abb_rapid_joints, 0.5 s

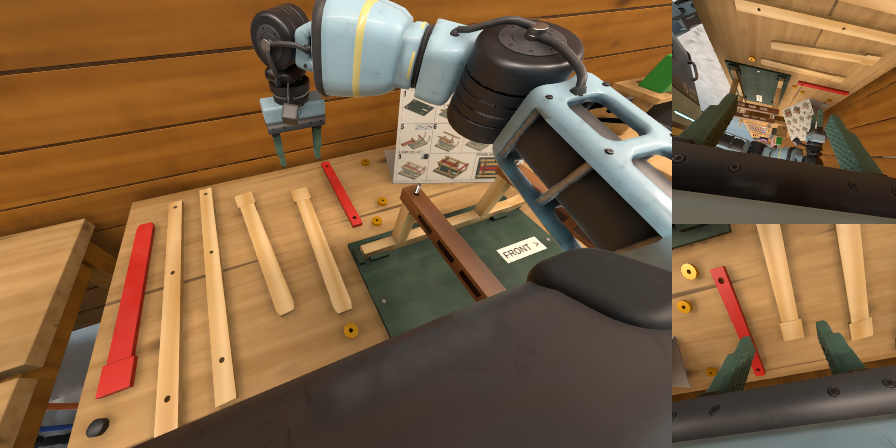R joints 130 14 -97 61 -78 91 47, 626 -97 212, 0 0 -100, 0 100 0, 68. L joints 148 78 -95 97 -39 93 119, 428 358 372, 0 -71 -71, 100 -1 0, 96. Torso joints 381. Base. Head -20 52. Camera 194 -26 516, 58 -21 -79, -34 -94 0
T_ROB_R: MoveAbsJ [129.7,13.5,-97.4,60.8,-78.3,90.9,46.6], vmax, fine, tool0;
T_ROB_R: g_MoveTo 67.8;
T_ROB_L: MoveAbsJ [148.1,78.4,-95.0,96.6,-39.2,93.2,119.4], vmax, fine, tool0;
T_ROB_L: g_MoveTo 95.9;
Set_torso [380.9];
Set_base [0.0,0.0,0.0];
Set_head [-20.0,52.0];

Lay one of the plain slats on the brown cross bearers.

T_ROB_R: MoveAbsJ [120.5,13.6,-100.6,61.9,-83.6,81.8,47.6], vmax, fine, tool0;
Set_base [-0.1,-0.2,0.0];
